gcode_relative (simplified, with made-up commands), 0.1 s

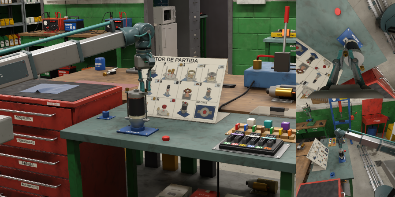R 449 669 1073, 0 0 -100, -65 -76 0, 12. Base. Camera 1421 -1046 1480, -48 85 -22, 88 48 -3

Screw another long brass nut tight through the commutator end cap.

G91 G1 X0.0 Y0.0 Z0.0 A0.0 B0.0 C-11.8 S0.2
